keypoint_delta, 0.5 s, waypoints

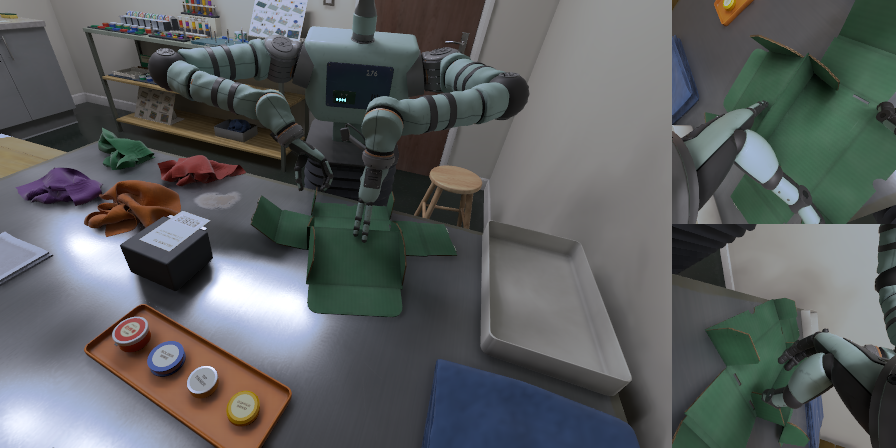R -31 414 707, 2 88 -48, 100 0 5, 40, tips 12 13 105, 18 66 105, 3 65 105. L 97 415 645, 9 84 53, 13 -54 83, 81, tips 13 31 89, 25 -125 75, 4 -136 76. Base. Camera 509, 4 59 80, 100 -7 0

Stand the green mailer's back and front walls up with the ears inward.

R505531530499519541499518542t500500500i500500501m500500500 L497517498506480511505495522t500500500i495511512m503513516 B500500500
